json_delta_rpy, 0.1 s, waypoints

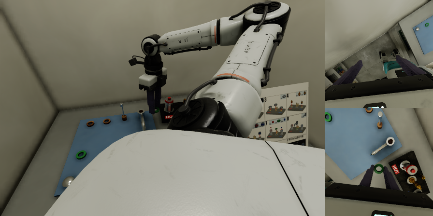R 210 -571 1018, 1 1 -100, -33 -94 -1, 36. L 316 199 1378, 0 0 -100, 0 -100 0, 128. Base. Head -79 37. Camera 86 -85 1391, 15 -79 -60, -98 -18 0

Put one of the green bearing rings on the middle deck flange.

{"right": {"position": {"x": -51.6, "y": -61.1, "z": 1.5}, "rotation": {"roll": -0.3, "pitch": 0.3, "yaw": -0.9}, "grip": 0.25}, "left": {"position": {"x": 0.1, "y": 0.3, "z": -0.3}}, "base": {"forward": 0.2, "left": 0.1, "turn_left": 0.0}, "head": {"pan": 0.7, "tilt": 0.0}}
